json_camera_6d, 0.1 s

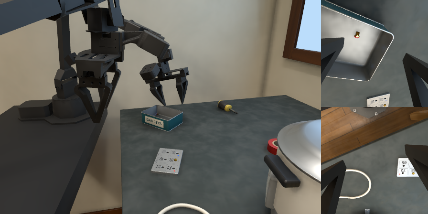R -106 4 403, -6 93 37, -3 -37 93, 66. L 40 -18 742, 24 94 22, 84 -9 -53, 66. Camera 334, -3 -93 -37
{"right": {"position": [-0.106, 0.004, 0.403], "rotation": [-0.998, -0.041, -0.048, -0.030, -0.370, 0.928], "gripper": 0.066}, "left": {"position": [0.040, -0.018, 0.742], "rotation": [0.480, -0.314, 0.819, 0.842, -0.094, -0.531], "gripper": 0.066}}

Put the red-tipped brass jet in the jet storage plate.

{"right": {"position": [-0.106, 0.004, 0.403], "rotation": [-0.998, -0.041, -0.049, -0.030, -0.371, 0.928], "gripper": 0.066}, "left": {"position": [0.040, -0.018, 0.744], "rotation": [0.480, -0.323, 0.816, 0.843, -0.089, -0.531], "gripper": 0.032}}
